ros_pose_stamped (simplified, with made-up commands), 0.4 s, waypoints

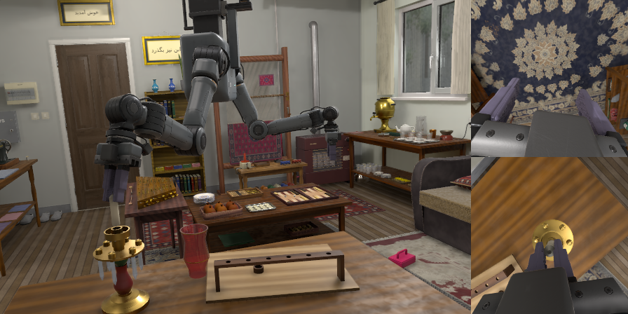R -84 -860 1119, -8 -37 -93, -98 20 0, 17. L 525 228 995, 0 0 -100, 0 -100 0, 94. Base. Camera 319 -1659 1340, -14 98 -17, 99 13 -6
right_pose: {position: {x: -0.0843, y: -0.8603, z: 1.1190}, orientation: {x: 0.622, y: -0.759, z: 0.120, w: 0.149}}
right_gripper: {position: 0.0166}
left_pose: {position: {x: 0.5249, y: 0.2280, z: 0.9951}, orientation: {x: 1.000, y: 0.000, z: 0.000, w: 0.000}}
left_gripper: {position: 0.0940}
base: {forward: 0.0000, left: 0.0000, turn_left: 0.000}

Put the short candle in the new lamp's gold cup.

right_pose: {position: {x: -0.0843, y: -0.8602, z: 1.1010}, orientation: {x: 0.622, y: -0.759, z: 0.120, w: 0.149}}
right_gripper: {position: 0.0107}
left_pose: {position: {x: 0.5249, y: 0.2279, z: 0.9951}, orientation: {x: 1.000, y: 0.000, z: 0.000, w: 0.000}}
base: {forward: 0.0003, left: 0.0001, turn_left: 0.000}
